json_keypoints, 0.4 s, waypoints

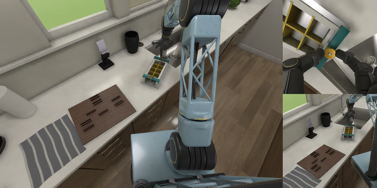R 820 -72 1013, 1 0 -100, 100 -1 1, 23, tips 0 -25 175, 30 122 159, 0 22 178, -30 123 159. Camera 11 196 1675, 55 -6 -83, -11 -99 0
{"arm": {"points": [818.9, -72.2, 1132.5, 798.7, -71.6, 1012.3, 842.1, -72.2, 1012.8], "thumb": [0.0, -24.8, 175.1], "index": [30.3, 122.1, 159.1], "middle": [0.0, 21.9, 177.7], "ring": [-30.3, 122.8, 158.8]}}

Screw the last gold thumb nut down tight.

{"arm": {"points": [818.0, -71.6, 1133.1, 805.3, -70.7, 1012.9, 833.7, -72.0, 1013.3], "thumb": [0.0, 2.6, 163.5], "index": [30.3, 110.0, 168.8], "middle": [0.0, -19.8, 155.2], "ring": [-30.3, 108.9, 169.7]}}
